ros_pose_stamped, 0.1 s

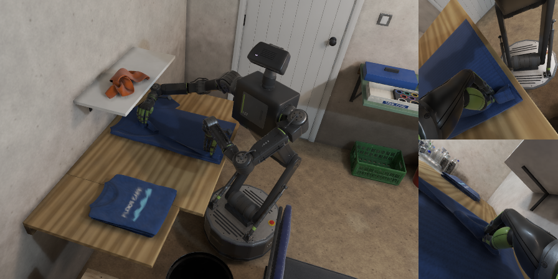R 372 -569 43, 49 28 -83, 72 41 56, 0, tips 14 39 125, 22 51 126, 3 49 127, -12 47 122, -28 49 110. L 233 -132 31, 31 19 -93, 80 47 37, 0, tips 16 -38 125, 22 -52 126, 3 -50 126, -12 -47 122, -28 -49 109. Base. Camera 1257 836 1327, -55 -53 -65, -74 67 7
right_pose: {position: {x: 0.3723, y: -0.5693, z: 0.0426}, orientation: {x: 0.480, y: 0.826, z: 0.255, w: 0.147}}
right_gripper: {position: 0.0000}
right_thumb: {thumb_x: 0.0142, thumb_y: 0.0394, thumb_z: 0.1247}
right_index: {index_x: 0.0220, index_y: 0.0513, index_z: 0.1260}
right_middle: {middle_x: 0.0028, middle_y: 0.0493, middle_z: 0.1266}
right_ring: {ring_x: -0.0124, ring_y: 0.0470, ring_z: 0.1220}
right_little: {little_x: -0.0275, little_y: 0.0493, little_z: 0.1096}
left_pose: {position: {x: 0.2330, y: -0.1320, z: 0.0311}, orientation: {x: 0.487, y: 0.853, z: 0.162, w: 0.092}}
left_gripper: {position: 0.0000}
left_thumb: {thumb_x: 0.0158, thumb_y: -0.0384, thumb_z: 0.1249}
left_index: {index_x: 0.0220, index_y: -0.0519, index_z: 0.1262}
left_middle: {middle_x: 0.0026, middle_y: -0.0495, middle_z: 0.1265}
left_ring: {ring_x: -0.0125, ring_y: -0.0472, ring_z: 0.1220}
left_little: {little_x: -0.0277, little_y: -0.0487, little_z: 0.1094}
base: {forward: 0.0000, left: 0.0000, turn_left: 0.000}

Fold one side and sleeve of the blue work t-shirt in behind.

right_pose: {position: {x: 0.3699, y: -0.5707, z: 0.0434}, orientation: {x: 0.480, y: 0.828, z: 0.251, w: 0.146}}
right_thumb: {thumb_x: 0.0209, thumb_y: 0.0802, thumb_z: 0.1008}
right_index: {index_x: 0.0182, index_y: 0.0269, index_z: 0.1135}
right_middle: {middle_x: 0.0052, middle_y: 0.0373, middle_z: 0.1192}
right_ring: {ring_x: -0.0129, ring_y: 0.0495, ring_z: 0.1220}
right_little: {little_x: -0.0280, little_y: 0.0513, little_z: 0.1096}
left_pose: {position: {x: 0.2309, y: -0.1334, z: 0.0312}, orientation: {x: 0.487, y: 0.854, z: 0.160, w: 0.092}}
left_thumb: {thumb_x: 0.0208, thumb_y: -0.0794, thumb_z: 0.1014}
left_index: {index_x: 0.0182, index_y: -0.0269, index_z: 0.1133}
left_middle: {middle_x: 0.0051, middle_y: -0.0382, middle_z: 0.1192}
left_ring: {ring_x: -0.0130, ring_y: -0.0496, ring_z: 0.1220}
left_little: {little_x: -0.0281, little_y: -0.0512, little_z: 0.1099}
